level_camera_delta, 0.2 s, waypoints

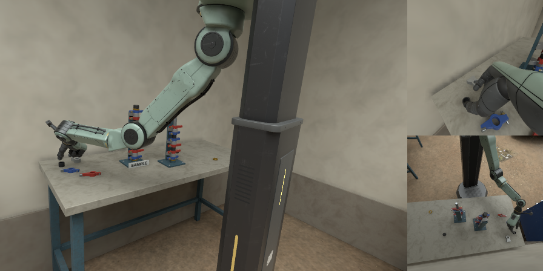R -652 402 1091, -58 79 20, 33 0 94, 22, tips 19 28 149, 20 85 150, 8 53 89, -13 48 80. Base. Camera 1205, 2 21 98, 100 -9 0

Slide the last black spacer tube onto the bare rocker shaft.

R500508500500500500499t500500500i500500500m500499501r500500500 B500500500
